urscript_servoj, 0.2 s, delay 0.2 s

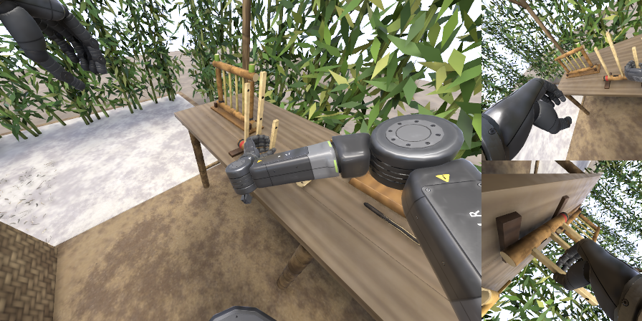R joints 109 8 -116 95 24 -91 22, 627 -64 126, 61 -78 -14, 75 63 -21, 8, tips 16 31 125, 21 56 126, 4 52 125, -12 50 121, -27 50 110. L joints 134 65 -70 106 90 -91 33, 462 300 412, 25 -4 -97, -95 17 -26, 35, tips 15 -22 125, 21 -71 125, 4 -72 125, -13 -72 121, -28 -74 110. Torso joints 182. Base. Camera 166 8 489, 73 5 -68, 6 -100 -1
servoj([1.9032, 0.1371, -2.0282, 1.6660, 0.4141, -1.5937, 0.3785]) # right
rq_move(235) # right
set_thumb([0.016, 0.031, 0.125]) # right
set_index([0.021, 0.056, 0.126]) # right
set_middle([0.004, 0.052, 0.125]) # right
set_ring([-0.012, 0.050, 0.121]) # right
set_little([-0.027, 0.050, 0.110]) # right
servoj([2.3338, 1.1367, -1.2292, 1.8431, 1.5741, -1.5813, 0.5715]) # left
rq_move(163) # left
set_thumb([0.015, -0.022, 0.125]) # left
set_index([0.021, -0.071, 0.125]) # left
set_middle([0.004, -0.072, 0.125]) # left
set_ring([-0.013, -0.072, 0.121]) # left
set_little([-0.028, -0.074, 0.110]) # left
set_torso([0.182])
set_base([0.000, 0.000, 0.0000])

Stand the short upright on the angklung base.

servoj([1.9045, 0.1374, -2.0448, 1.6696, 0.4123, -1.5790, 0.3996]) # right
rq_move(241) # right
set_index([0.021, 0.057, 0.126]) # right
set_middle([0.004, 0.051, 0.125]) # right
rq_move(162) # left
set_thumb([0.015, -0.022, 0.124]) # left
set_ring([-0.013, -0.071, 0.122]) # left
